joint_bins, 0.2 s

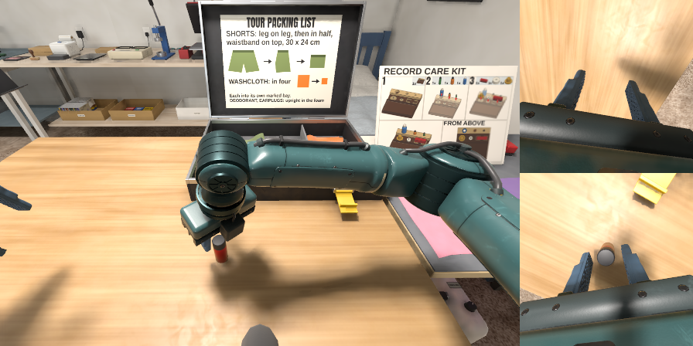R joints 83 8 -83 106 73 -90 56, 381 79 850, 19 16 -97, 64 -77 0, 43. L joints 78 100 -58 134 94 -86 -55, 333 381 939, 34 0 -94, -94 0 -34, 60. Torso joints 271. Base. Head 0 38. Camera 116 0 1211, 79 0 -62, 0 -100 0

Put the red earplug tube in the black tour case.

125 128 125 128 124 131 128 100 128 128 128 128 128 128 128 139 128 128 128 128 128 128
